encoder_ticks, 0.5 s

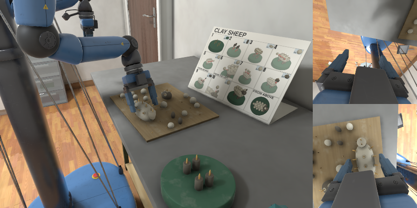R joints -29 -19 100 -24 -90 112, 293 -198 52, 7 -42 -91, -99 -16 0, 83. L joints 0 -40 142 0 -106 0, 177 216 201, -7 0 -100, 0 -100 0, 94. Torso joints 831. Base. Camera 59 -916 454, 32 82 -47, 92 -38 -4
1715,1834,3185,1780,1024,3319,83,2045,1590,3665,2046,842,2051,94,831,0,0,2048

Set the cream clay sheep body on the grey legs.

1715,1834,3184,1780,1025,3320,59,2045,1591,3665,2046,842,2051,94,831,0,0,2048
